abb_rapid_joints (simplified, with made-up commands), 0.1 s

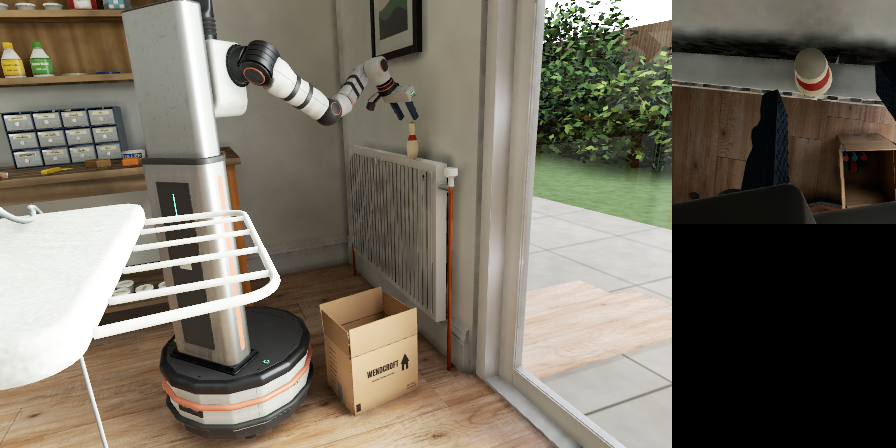R joints 47 22 77 7 -91 16, 592 -407 929, 52 -24 -82, -42 -91 0, 59. Torso joints 694. Camera -957 -926 990, 85 45 -28, 45 -89 -6
MoveAbsJ [46.7,22.2,76.9,7.5,-90.7,15.7], v10, fine, tool0;
g_MoveTo 59.3;
Set_torso [694.4];

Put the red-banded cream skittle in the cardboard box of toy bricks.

MoveAbsJ [48.4,21.8,73.1,7.2,-89.9,14.8], v200, fine, tool0;
Set_torso [695.5];
